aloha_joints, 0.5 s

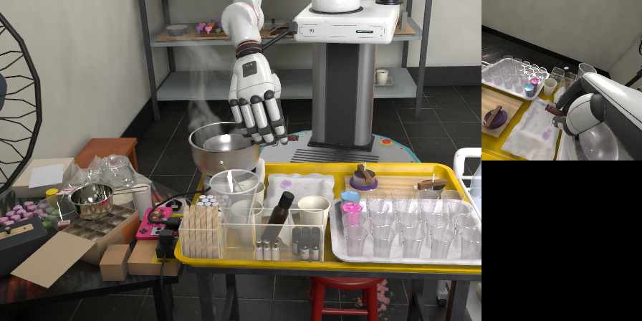R joints 16 45 104 82 33 -110, 684 -22 165, -3 31 -95, 99 16 2, 18, tips 22 47 177, 29 87 178, 5 85 177, -18 83 172, -38 84 155. Torso joints 418. Base. Camera 1780 273 661, -84 -31 -44, -32 95 -5
[0.276, 0.782, 1.816, 1.427, 0.584, -1.912, 0.13, 0.022, 0.047, 0.177, 0.029, 0.087, 0.178, 0.005, 0.085, 0.177, -0.018, 0.083, 0.172, -0.038, 0.084, 0.155, 0.418, 0.000, 0.000, 0.000]

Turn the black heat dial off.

[0.276, 0.782, 1.816, 1.428, 0.583, -1.912, 0.37, 0.022, 0.031, 0.177, 0.029, 0.102, 0.178, 0.005, 0.103, 0.178, -0.018, 0.102, 0.173, -0.039, 0.105, 0.155, 0.419, 0.000, 0.000, 0.000]
